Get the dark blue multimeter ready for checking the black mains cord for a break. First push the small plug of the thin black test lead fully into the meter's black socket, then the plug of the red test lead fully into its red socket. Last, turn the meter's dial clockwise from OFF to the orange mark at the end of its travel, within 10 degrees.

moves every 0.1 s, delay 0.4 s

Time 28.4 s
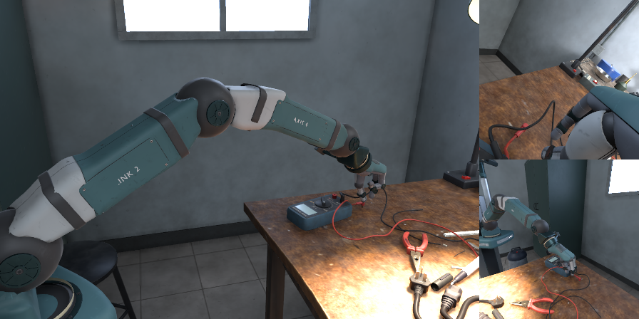C520 R587607470510598515587484547004t515533624i516561626m506543574e489533398

R503505510491488492500
R503502511490487491500
R502501511490487492500t500494500i500506499
R502500511490487492500t500492500i500508499
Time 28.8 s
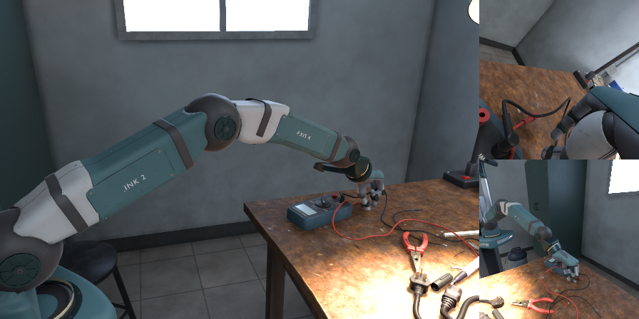C520 R590615472522597503572482567004t515533624i516561626m506543574e491541401

R501501511490487492500
R500501510490487492500t500496500
R500502509490488492500
R500500508491489492500
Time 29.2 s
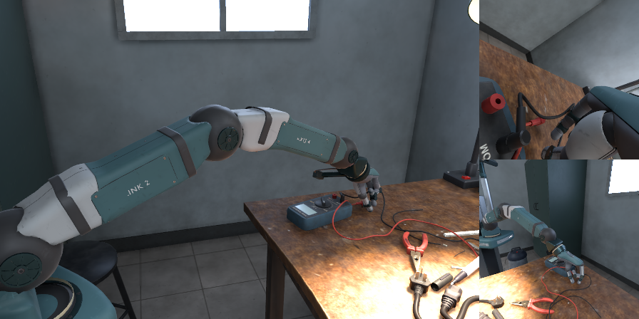C520 R591615476533594495558484580005t515532624i516561625m506544574e492545403

R499501508492490493500
R499501507493491495500
R500501505494493496500
R500500503495494496500
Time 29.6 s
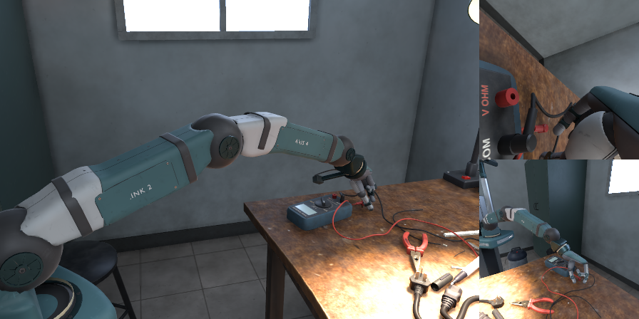C520 R592615480545588489540491591016t515525624i516569625m506544574e492549405

R499500503497495497500
R499500502498498498500
hold
R500500500500500500500
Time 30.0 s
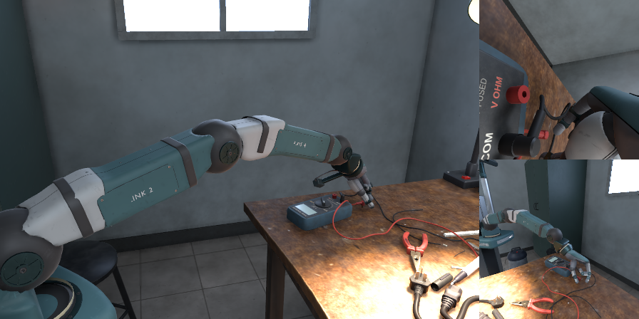C520 R592616482554583487527498596016t515525624i516569625m506544574e491552407

hold
R499500500t500503500i499498500
R493500499
R486500499500499500500i500497500
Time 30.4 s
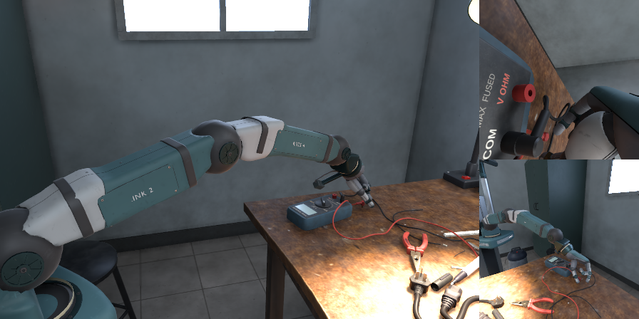C520 R592616483557581487523500597016t515525624i516569625m506544574e491552407

R486502499t500500501i500501500
R490505500500499500500t500505499i501496499m500500499
Rt500501500i500498500m500500501
Rt500505499i500496500m500500499
R500500500t501510497i501491498m500500497
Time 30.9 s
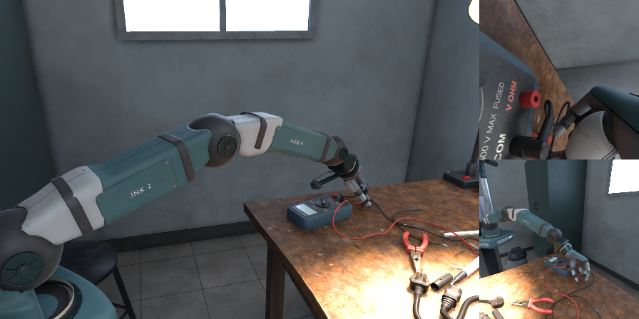C520 R589616483557581487522500598012t515528624i515567625m506543574e490548407

Rt500503501i500498501m500500501
Rt500501501i500499501m500500501
Rt499499502i499500502m500500502
Rt500503500i500496500
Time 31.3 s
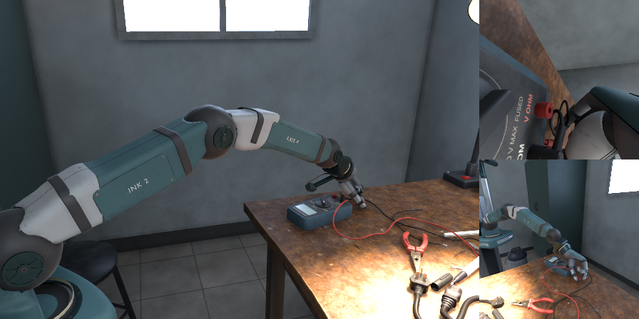C520 R587617483558581488521500598009t515530624i516565625m506543574e489545407

Rt500505500i501494500
Rt500505500i501493500
Rt500501499i500498499
Rt500509497i501489496m500500499
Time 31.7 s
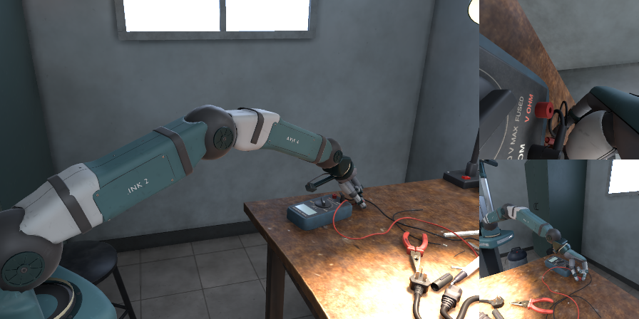C520 R587617483558581488521500598003t515534624i516562626m506543574e489545407

Rt501517494i503482493m500500497
Rt502521493i504479492
Rm500500497
Rm500500497
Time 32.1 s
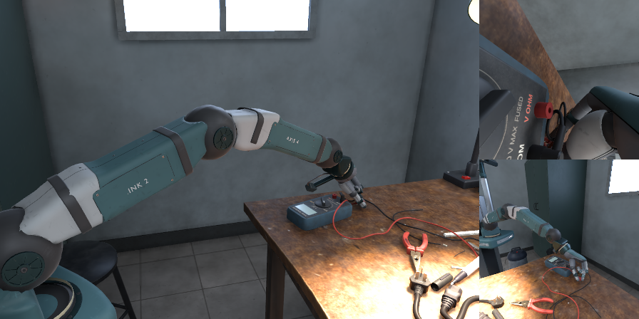C520 R587617483558581488521500598000t515536625i516558627m506543574e489545407

Rt502517494i501482493m500500497
Rt502511497i500488496m500500497
Rt502509497i500490496m500500497
Rm500500497
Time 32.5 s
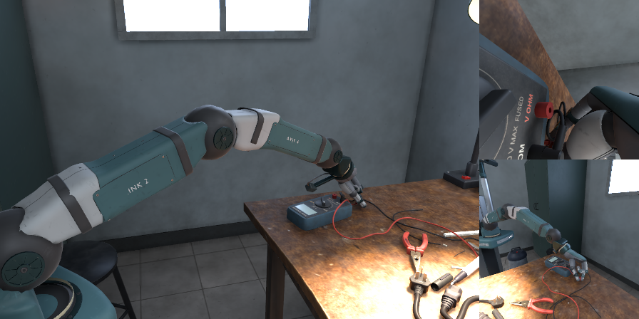C520 R587617483558581488521500598000t514538624i518557626m506543571e489545407

Rm500500497
R499494500m500500497
R498485500
R497474500
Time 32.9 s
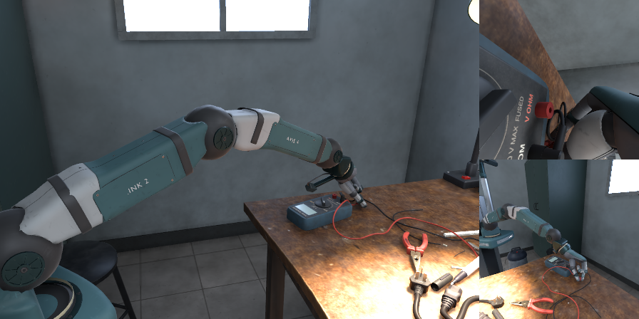C520 R587617483558581487521500598000t514538625i516557626m506544567e489545407

R496465499m500501499
R490460498500499500500
R479460498
R470470497501499500500
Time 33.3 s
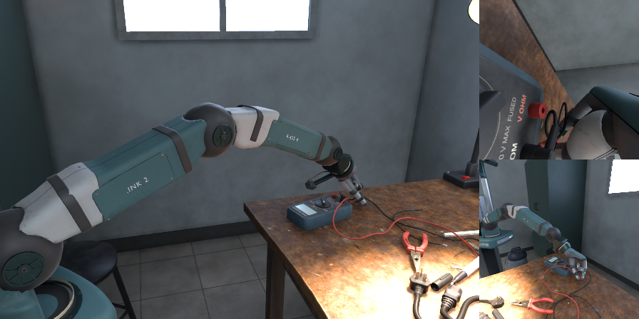C520 R587614483558581488521500598000t514538624i516557626m506544564e488544406

R464486496502498500500t502511497i502489497
R466502496502498500500t502513496i502487496
R473511497t503515495i503485495
R483515498t503516494i503483493
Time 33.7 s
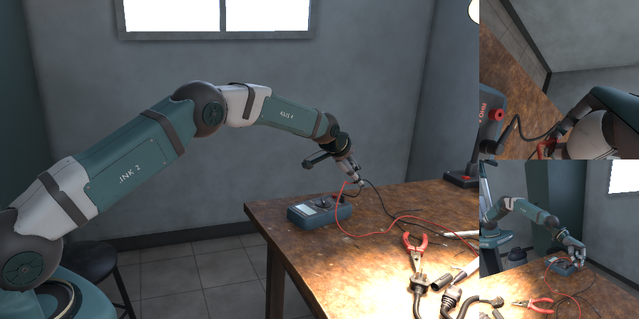C520 R582599482558581489520499598000t514538624i516557626m506545563e484532404

R491515500500499500500t503514495i502485494
R496511500t502509497i500490496
Rt502510497
R499501500500500501500
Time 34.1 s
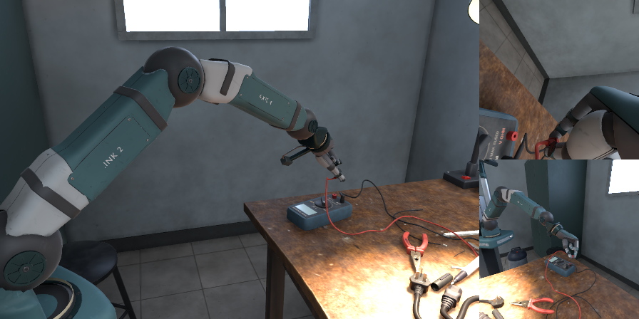C520 R568597480559581492518497598000t514538624i516557626m506545563e476520400

hold
R500500500
R501500500500500500500
R501500500501502501500
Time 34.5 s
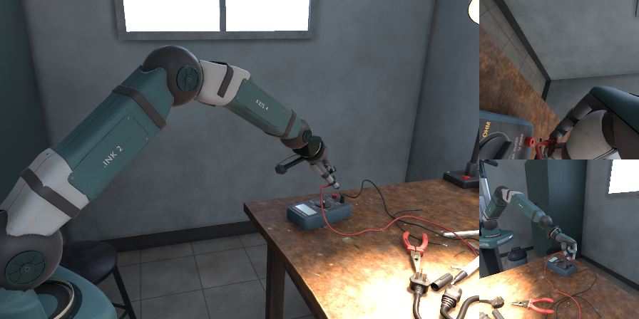C520 R566602480559581493517496598000t514538624i516557626m506545563e475520401

R501500499504504503500
R502500498506506504500
R502500498506507505500
R501502499505506504500
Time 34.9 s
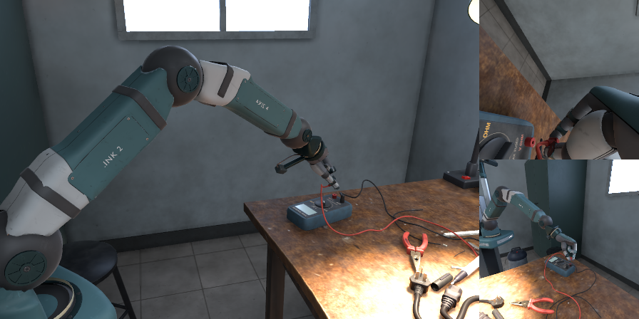C520 R566602480558581492517497598000t514538624i516557626m506545563e475520401

R501504499
R500506499
R500507500
R500506500
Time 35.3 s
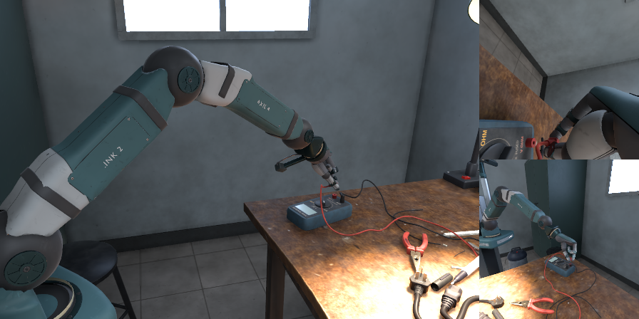C520 R566602480552585494526491596000t514538624i516557626m506545563e476520400

R500505500
R500505500
R500505500
R500504500
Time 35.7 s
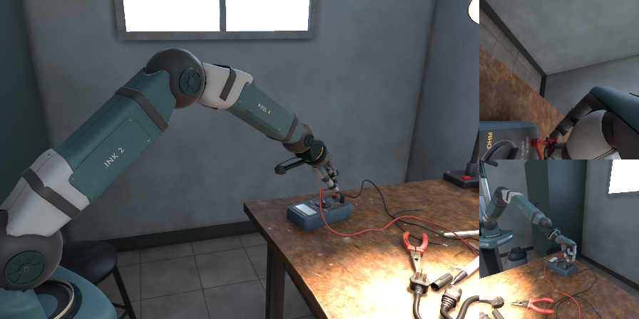C520 R566605480552585494528489595000t514538624i516557626m506545563e476521401

R500505500t503512496i502488496
R500506500500500501500t503514496i502486496
R500507500t504516495i503484495
R500507500t504517494i503482493
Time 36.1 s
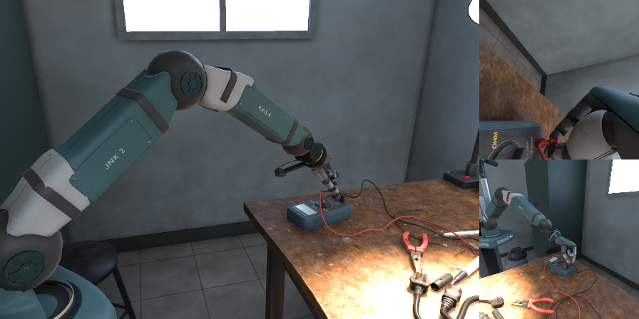C520 R566606480552585495528489595000t513538624i516557626m506545563e477522401

R500505500t504516494i503483493
Rt503513495i502487494
Rt504514495i503485494
Rt504515494i503485493
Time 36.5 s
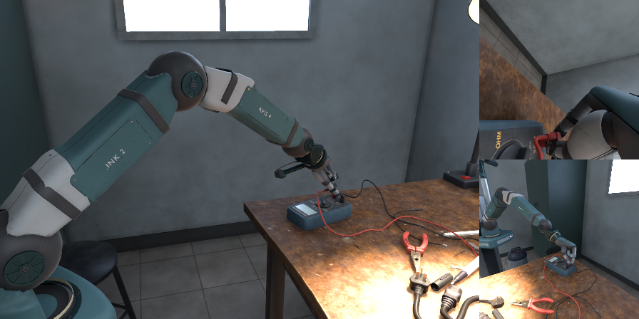C520 R567608480551586494528489595000t513543623i517552625m506545563e477522401

hold
Ri500485493
hold
hold
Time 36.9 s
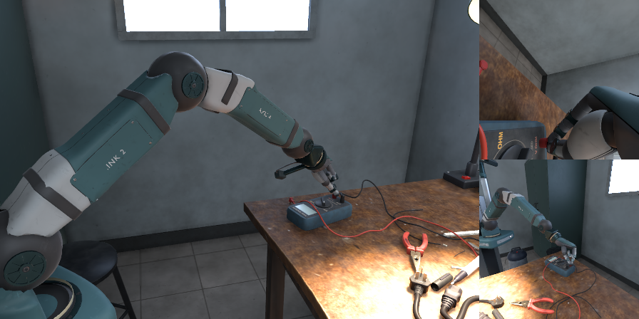C520 R567608480551586495528489595000t513544623i519552625m506545563e477522402

hold
Ri496489494
Ri496490495
Rt504503499i496493497m500501498
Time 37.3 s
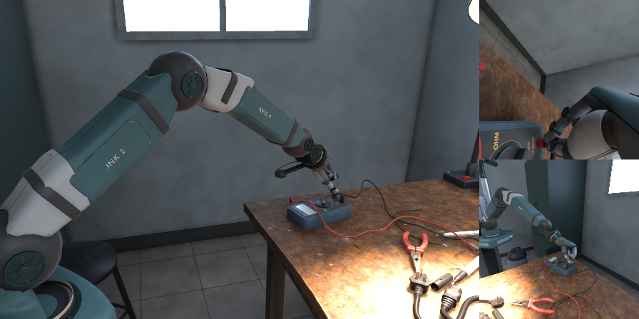C520 R567607480552585495528489595000t514545623i524549624m506545563e477522401

R500498498500502503500t504500500i498495498m500501499
R501484498501504506500t504488503i499505501m500500503
R499475500502507510500t504476503i499520502m500498510
R493477502503509513500t503473503i499525503m500499508
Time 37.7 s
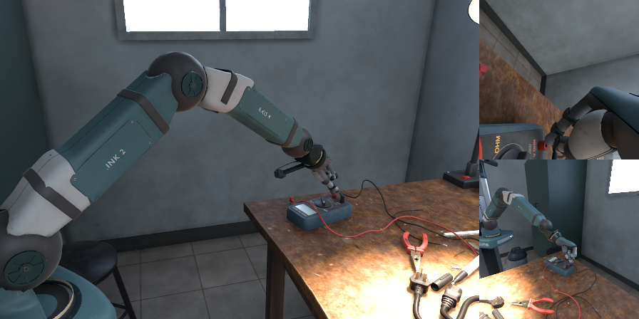C520 R566607480551586495528489595000t511551620i520548623m506545563e477522402

R489487504504510514500t504478502m500500506
R486493505504511515500i498509501m500500505
R484496505503511515500t502496500i498503500
R483499506502512515500
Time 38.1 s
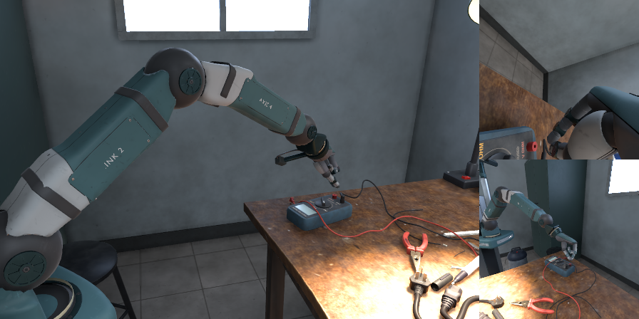C520 R565601480541591493536491593000t512537623i518558625m506544568e476521401

R482501506502512515500t501500501
R482502506502513514500t501501501i499499499
R482503506501513514500
R482504506501513514500
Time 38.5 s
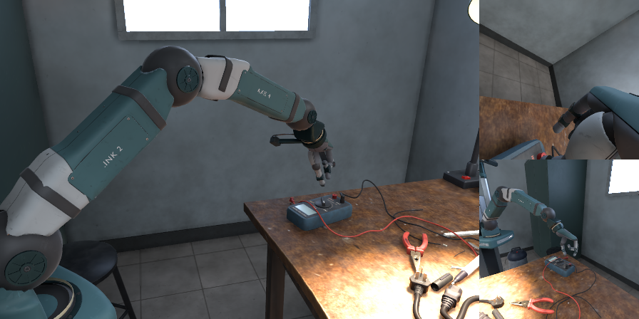C520 R558599482520598492552496585021t514521623i516572626m506544574e475520401

R482506506500513513500
R483507505500512511500
R486510505500510509500
R488514505499509508500
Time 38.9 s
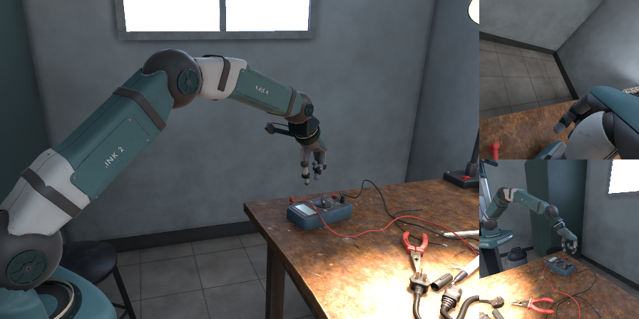C520 R549600484495600493569509572020t515522624i515571625m506544575e474522404

R489516504499507507500
R492515502500505505500
R495510501500503503500
R498505500
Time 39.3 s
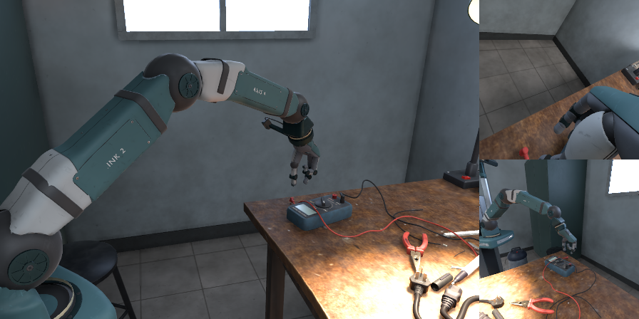C520 R543603486481598494576518562020t515522624i515571625m506544575e474523406

hold
R500500500500500500500
R500500500
R499502500501502500500t500505500i500496500
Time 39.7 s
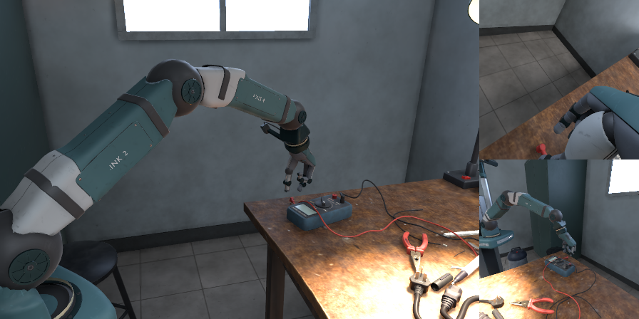C520 R539608487475597495579524556020t515522624i515571625m506544575e475526408

R499505499502504501500
R499511499502506502500t500505500i500496500
R499516500502507502500t500504500i500495500
R498517500502505501500t500503499i500496499m500500499
R499514499t500502500i500497500m499500500
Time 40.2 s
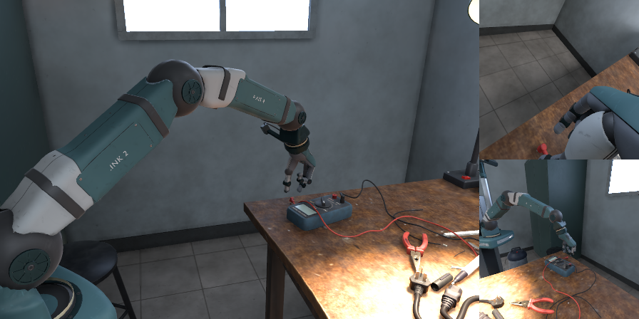C520 R539609487474597495580524556019t515523624i515571625m506544575e475526408

R500510499500501500500t501506499i501495499m500500499
Rt500499500i500501500m500500501
R500501500500500500500t500506499i500494499m500500499
Rt499502501i499498501m500500501
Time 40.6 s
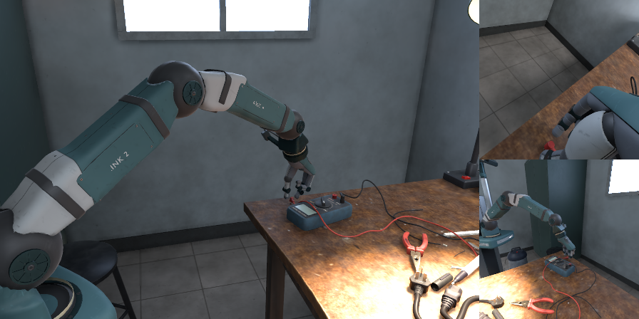C520 R538615487472596501583524549010t515529624i515564625m506544574e475527408

hold
Rt500502501i500497501
Rt500505500i501495500
Rt500506500i501494500
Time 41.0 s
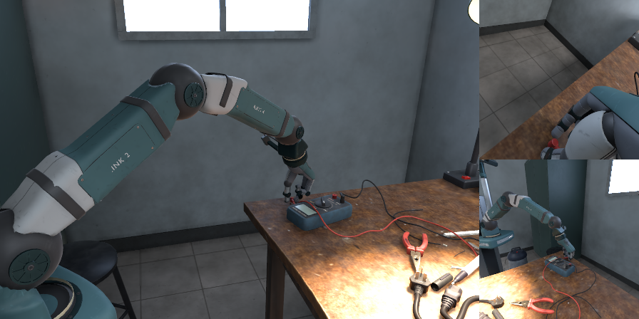C520 R539617487472596501584524549007t515531624i516563625m506544574e475527408

Rt500502500
Rt501507497i501492497m500500498
Rt501514495i502485494m500500497
Rt502520492i503482492m500500497
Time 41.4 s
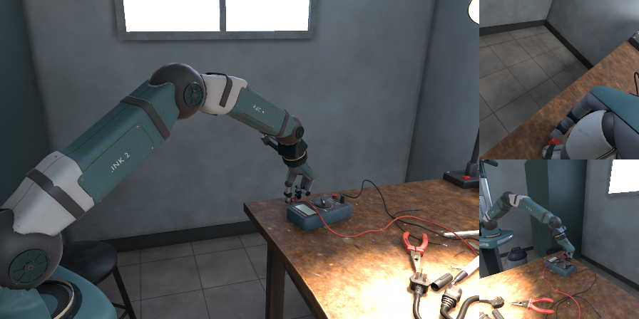C520 R538617487472596501584524549001t515535625i516558626m506544575e475527408

Rt502519493m500500497
Rt502520493i503482493m500500497
Rt502519493m500500497
Rm500500497
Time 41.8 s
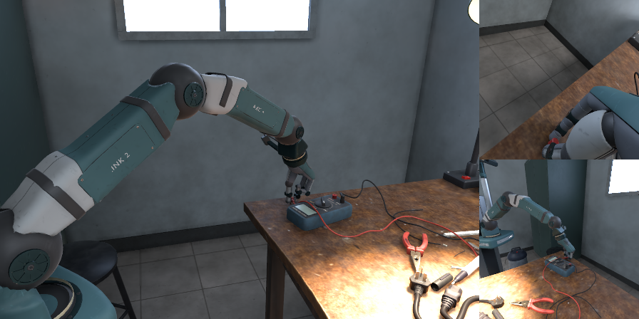C520 R539617487472596501584524549000t515536625i516556626m506544573e475527408

hold
Ri504481492m500500497
R500498500
R501489500m500500497
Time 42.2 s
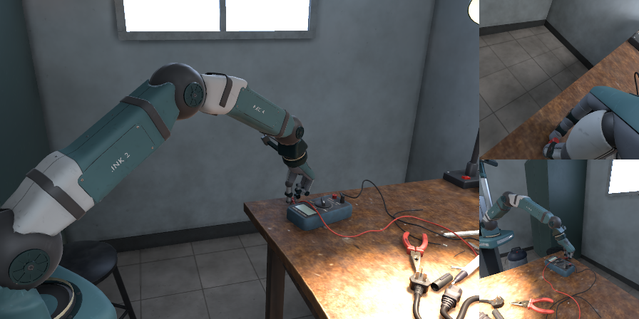C520 R538617487472596501584524549000t515537624i516556626m506544570e475527408

R503478499
R507466498500501500500t504508497i496493497m500501497
R512459496501501498500t504507497i496494497
R516467494502500496500t503494504i495505503m500499510
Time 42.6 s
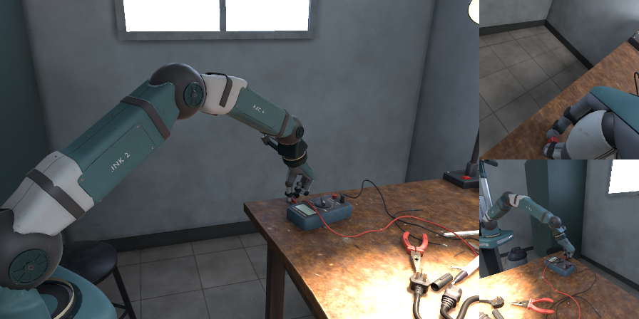C520 R538617487472596501584524549000t514538624i523554626m506544566e475527408

R511484496m500499511
Rt506494503i498504502
Rt507503499i500496498m500501502
Rt507502500i500497499m500500497
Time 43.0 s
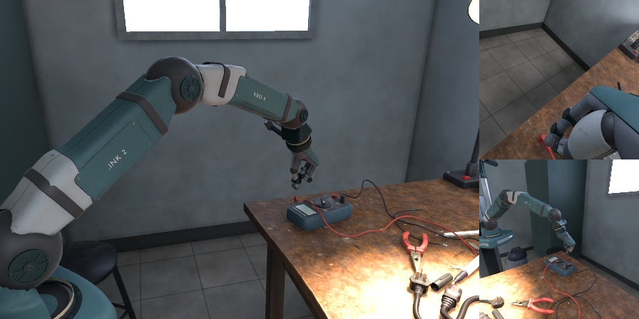C520 R541604486473596502584523549000t510549620i520546623m506545563e474524406

R500502500t507499501i500502501
R498508503501500500500t506491502i499510503m500499499
R496513505502501499500t506481502i499521503m500500502
R496516506502501499500t505476502i499524502m500500503
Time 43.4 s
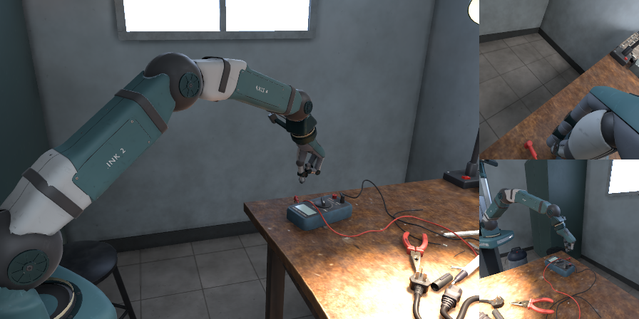C520 R544600485475597503585520549000t508545622i517547624m506544574e475523405

R497515506502500499500t503482501i499519500
R497513505502500499500i499509499
R497509503t501497500
hold
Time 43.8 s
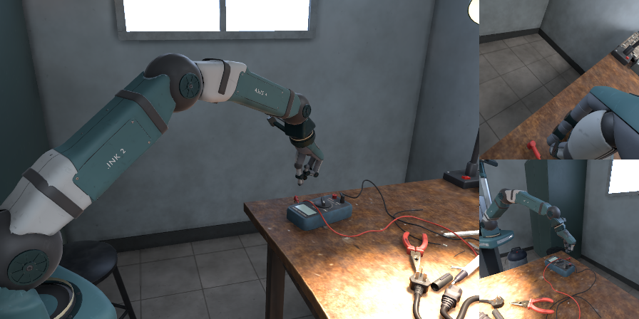C520 R543604486476597505585519549002t513534624i517559627m506543572e475524406

Rt501500500i499499499
hold
hold
hold
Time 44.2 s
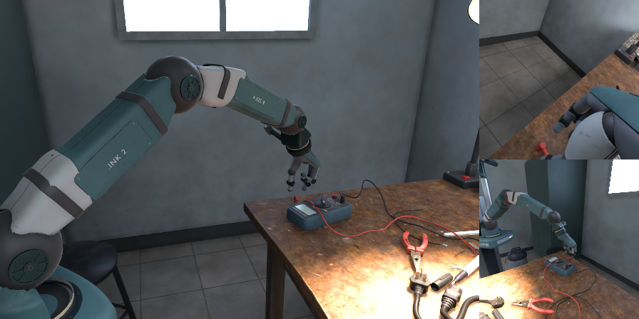C520 R542609488477597507585517549021t514521624i516572626m506543574e474524406

R499506502t500502500i500499500
R499511503t500505500i500497500
R499515503
R499515502t500504500i500497500
R499512500499500500500t500504500i500497500
R500508500i500497500
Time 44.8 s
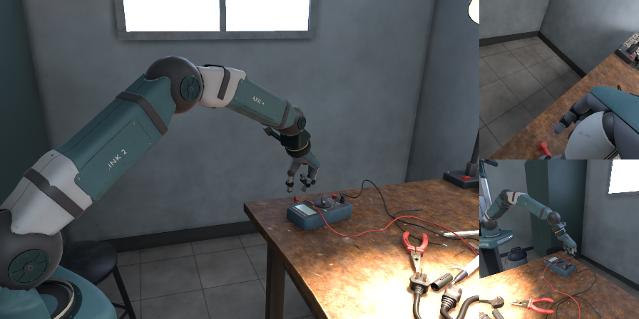C520 R542610488477597507585517549021t515522624i515571625m506543574e475525407

R501504500500500500500t500503500i500497500
R500502500i500499500
Rt501506499i501494499m500500498
Rt500501500i500499500m499500500
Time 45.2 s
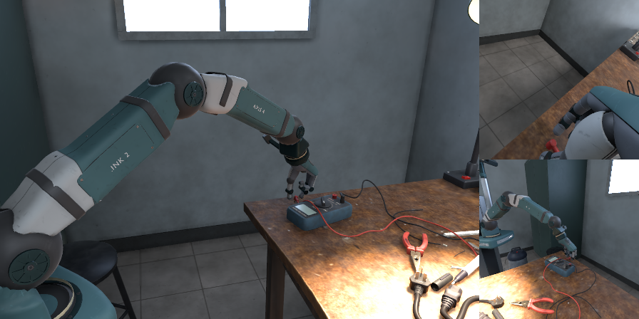C520 R542616489476597506585518549014t515527624i515568625m506543574e475527408

Rt500505499i500495499m500500499
Rt499502501i499498501m500500502
Ri500498501
Rt500502501i500498501
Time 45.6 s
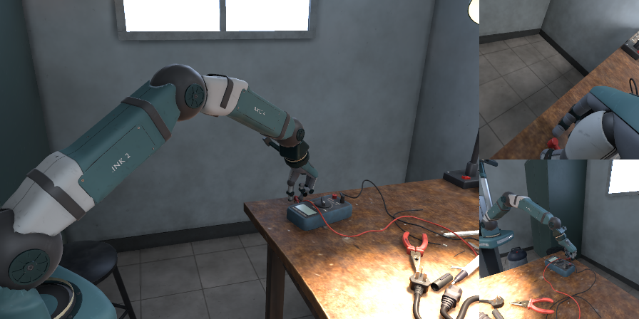C520 R542617489476597506585518549009t515530624i516565625m507543573e476528408

Rt500505500i501495500
Rt500506500i500494500
Rt500506500i501494500
Rt501504498i501495498m500500499
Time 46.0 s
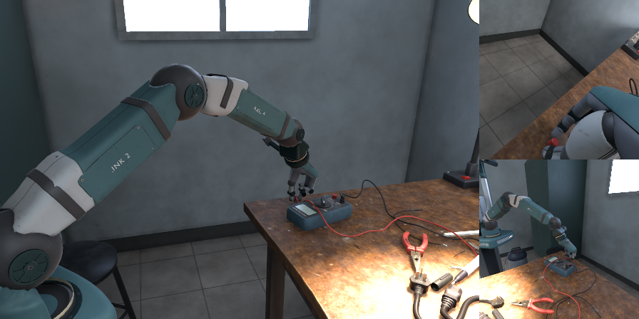C520 R542617489476597506585518549004t515534624i515562625m506543574e476528408

Rt501510496i502490496m500500497
Rt502516493i503484493
Rm500500497
Rt501516494m500500497
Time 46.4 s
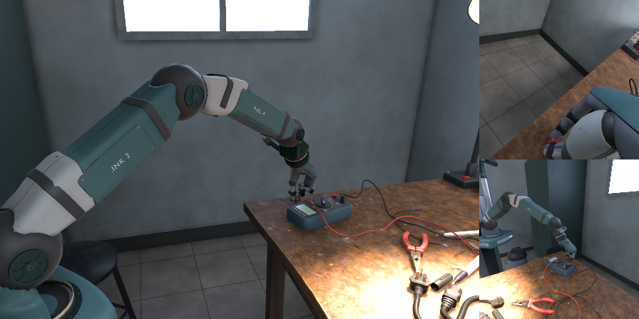C520 R542617489476597506585518549000t515537625i516558626m506543575e476528408

Rm500500497
Rm500500497
Rt502515495m500500497
hold
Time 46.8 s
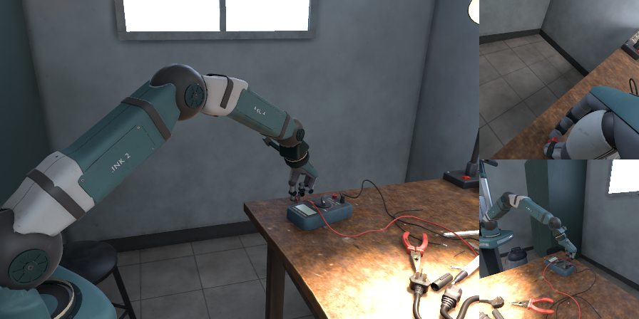C520 R542617489476597506585518549000t515538624i517557625m506543572e476528408

R500499500m500500497
R501493500
R502486499t503516494m500500497
R503477498
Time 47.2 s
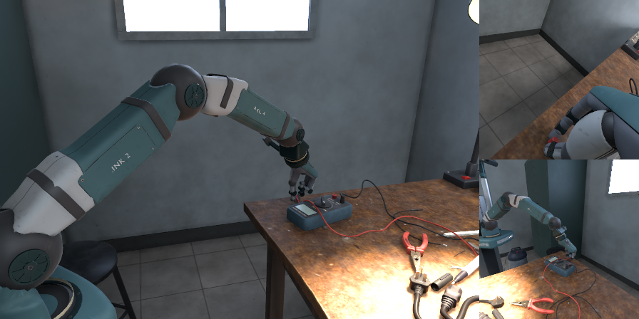C520 R542617489476597506585518549000t515538624i517557625m506543568e476528408

R505471497
R509468496500500499500m500501499
R514470494501499497500
R521478490502498494500
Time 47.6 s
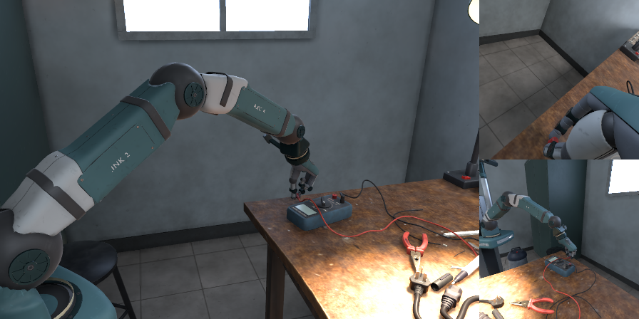C520 R542614489476597506585517549000t515538624i517557625m506544565e475527408

R528486486502497491500
R531495485502496490500
R530499486502496489500
R527504487501497491500
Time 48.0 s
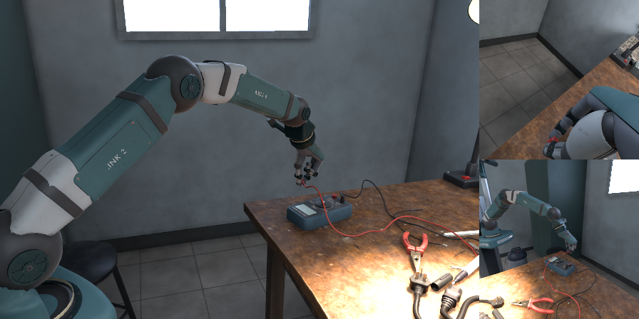C520 R546602488478597507585516550000t515538624i517557625m507544563e475523405

R523506488500499494500
R517509491500500497500
R511508494500501498500
R506505497
